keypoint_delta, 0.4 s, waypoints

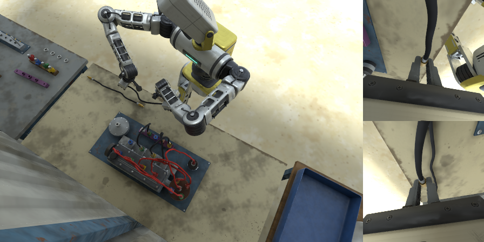R -325 1079 677, -36 91 20, -48 0 -88, 14. L -14 1080 511, 34 92 -18, 45 0 89, 14. Base. Camera 1176, 0 92 38, 100 -1 0

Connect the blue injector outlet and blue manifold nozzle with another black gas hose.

R478423476576522443587522468 L529424462410518530430518552
